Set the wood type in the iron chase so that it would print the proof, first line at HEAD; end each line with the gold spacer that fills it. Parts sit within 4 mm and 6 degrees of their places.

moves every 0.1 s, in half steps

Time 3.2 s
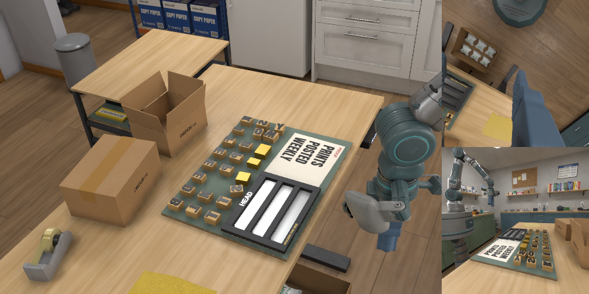C538 R558684398500600500478500402090e626554397

R502498500
B503497500
B510489500
B519479500
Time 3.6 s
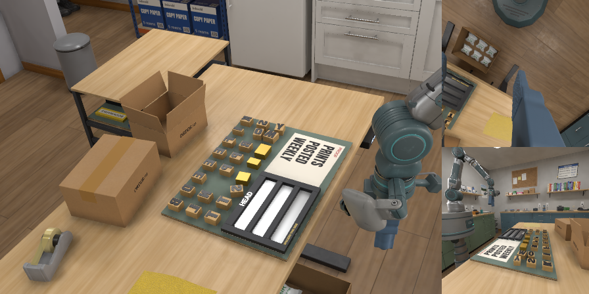C538 R556684401500600501478501402090e624554399

B528469500
B536462500
B540457501
B542455501
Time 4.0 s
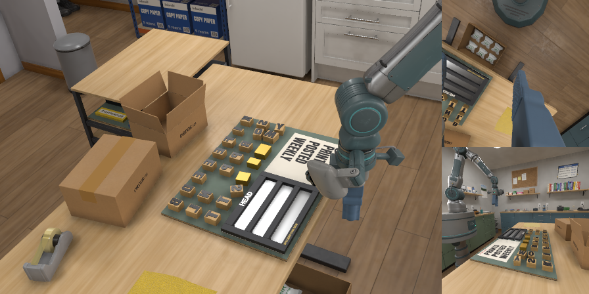C538 R544684421501600500478500402090e614554417

B541456500
B537460500
B531466500
B523475500
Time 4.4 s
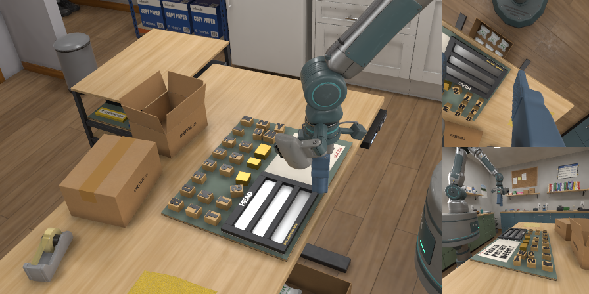C538 R533684441501600500478500402090e602554437

B514485500
hold
hold
hold
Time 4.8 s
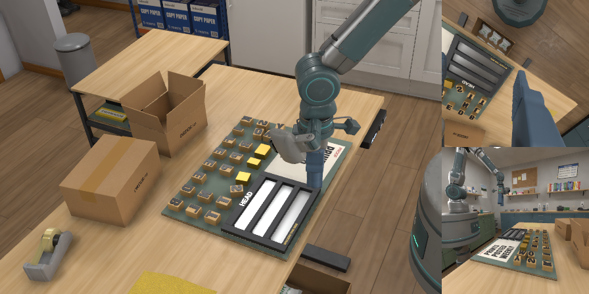C538 R532684443500600500478500402090e600553441

hold
hold
hold
hold
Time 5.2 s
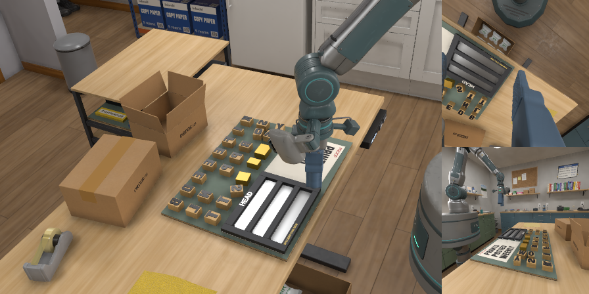C538 R532684443501600500478500402090e600554441

R501502518500494500460
R500506538500488500460
R499510554500484500460
R499510560500480500460
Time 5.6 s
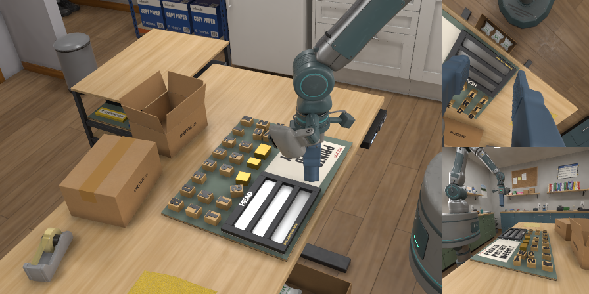C538 R531686449501600500485500401066e598554443

R499512564500478500473
R500514568502478502500
R498516574502476502500
R496516578502474500500
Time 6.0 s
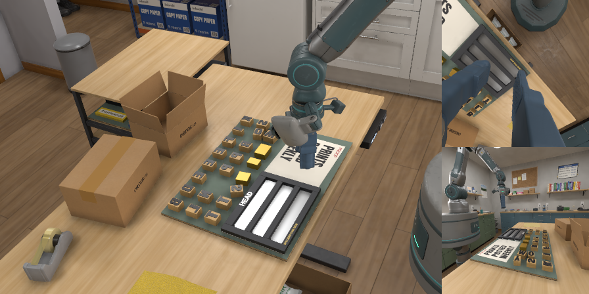C538 R531689466500600500505500400039e594556449

R496520582502472500500
R498522584502472500500
R499522588502472500500
R497524590502470500500
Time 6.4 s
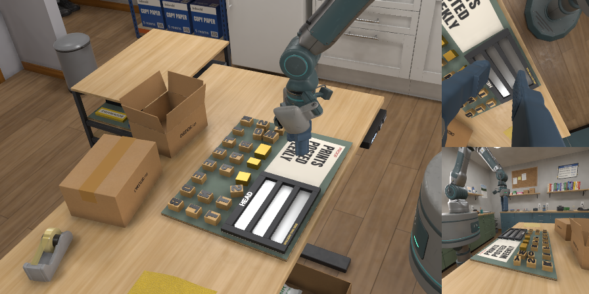C538 R530694482501600500523499403039e588559457

R495526592502468502500
R497526592502468502500
R499526592502470500500
R497528592502470500500
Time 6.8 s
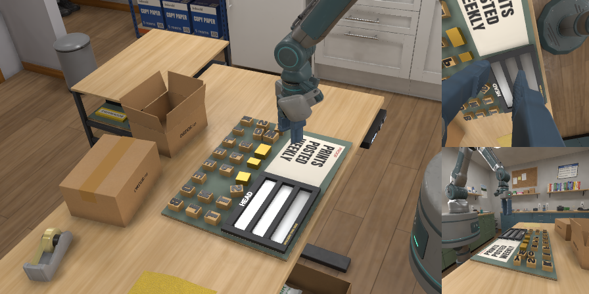C538 R529701505500600499547499412039e582564469

R495530594502468500500
R497530592502468500500
R497530590502468500500
R497532590502470500500
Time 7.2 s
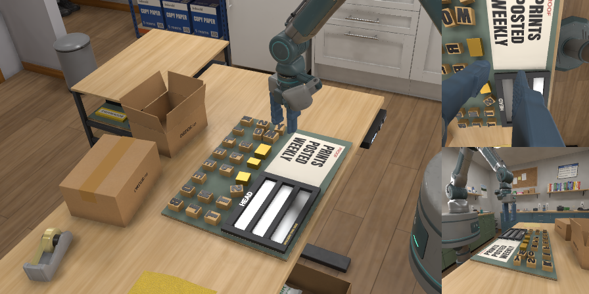C538 R528708525500600499567499426039e577572481

R497532588502472500500
R496532584502472502500
R496532578502472502500
R498532576502472500500
